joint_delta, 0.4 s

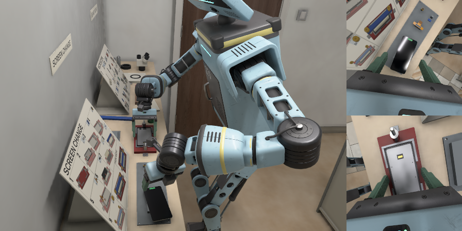R joints 52 26 -60 108 -128 81 -26, 384 -36 798, 1 37 -93, 100 -2 0, 86. L joints -10 82 11 116 -84 60 -53, 359 403 891, 14 -40 -91, -94 -34 0, 85. Torso joints 468. Base. Camera 437 1093 1518, -14 -87 -48, -99 13 6

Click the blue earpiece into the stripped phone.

R546453495555488577585454 L499499501500500501499500 B500500500
